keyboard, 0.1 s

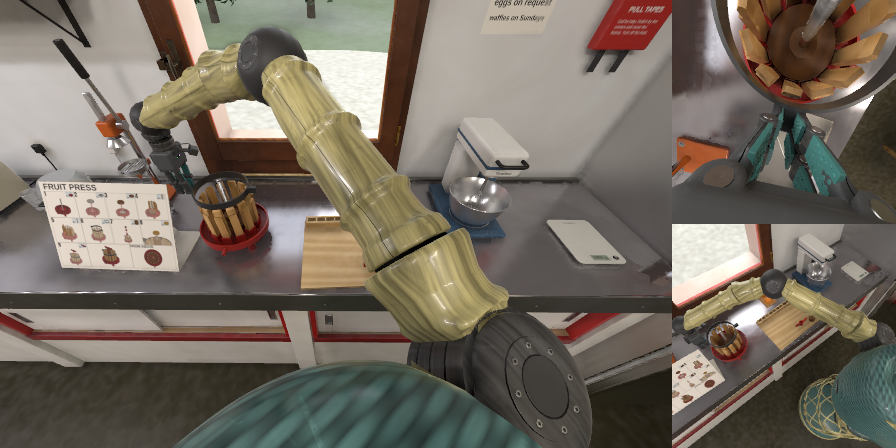R -505 521 696, 0 100 1, -1 1 -100, 13. Base. Head -40 45. Camera 752, 0 71 71, 100 0 0

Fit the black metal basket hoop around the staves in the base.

> d1 f4 l1 x13
